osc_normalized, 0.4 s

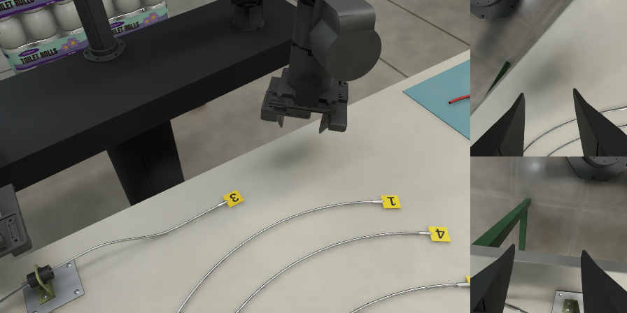R 306 -299 31, -3 -1 -100, 4 100 -1, 75. L 410 151 61, 9 -16 -98, 72 69 -5, 55. Camera 719 -154 476, -56 34 -75, 56 83 -5

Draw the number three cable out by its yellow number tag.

[0.000, 0.000, 0.000, 0.000, 0.000, 0.000, -1.00, 0.035, -0.416, -0.021, -0.043, -0.067, -0.461, -0.39]
